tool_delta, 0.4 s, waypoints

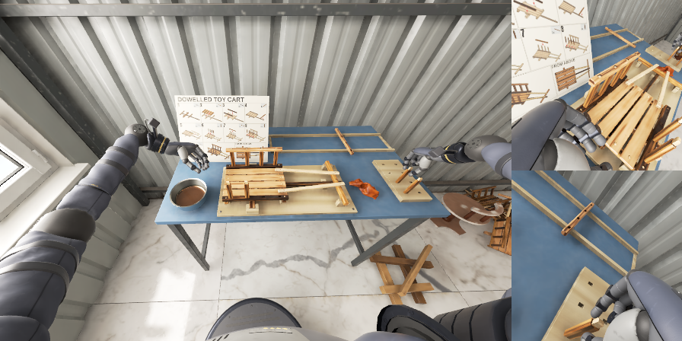R 608 491 468, 0 100 0, -3 0 100, 10, tips 15 30 124, 15 64 126, 7 44 74, -10 40 66, -21 39 60. L -198 446 438, 58 60 -55, -57 -17 -80, 20, tips 15 -29 124, 21 -64 126, 4 -64 125, -12 -65 122, -28 -67 110. Base. Camera 585, 0 73 69, 100 0 0

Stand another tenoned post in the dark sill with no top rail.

R500500500500500500492t500504500i500493500m500500500l500500500 L500500500500500500501t500501501i500500500m500500500l500500500 B500500500
